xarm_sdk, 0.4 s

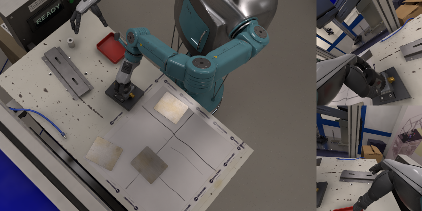R 536 -138 184, 9 47 -88, 98 -20 0, 96, tips 15 -12 123, 21 106 124, 4 106 125. L 516 107 114, 0 1 -100, -76 -65 0, 58, tips 15 -10 124, 22 -83 126, 3 -83 125. Base. Camera 732 593 1324, -23 -27 -94, -88 48 8
right.set_servo_cartesian([536.4, -138.3, 183.7, -179.9, -28.5, 78.5])
right.set_gripper_position(850)
right.move_thumb(15.0, -11.9, 123.1)
right.move_index(21.2, 105.6, 124.2)
right.move_middle(4.1, 106.2, 125.3)
left.set_servo_cartesian([516.0, 106.5, 114.1, -179.7, 0.2, -49.5])
left.set_gripper_position(517)
left.move_thumb(15.4, -9.7, 124.4)
left.move_index(21.9, -83.3, 125.6)
left.move_middle(3.5, -83.0, 125.2)
base.move(0.0, 0.0, 0.0)

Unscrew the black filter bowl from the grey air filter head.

right.set_servo_cartesian([536.2, -138.3, 183.5, -179.9, -28.4, 78.5])
left.set_servo_cartesian([514.9, 107.0, 114.1, -180.0, 0.4, -97.3])
left.set_gripper_position(533)
left.move_thumb(15.4, -9.5, 124.3)
left.move_index(21.1, -84.0, 125.6)
left.move_middle(4.3, -84.6, 125.2)
base.move(0.0, -0.2, 0.0)
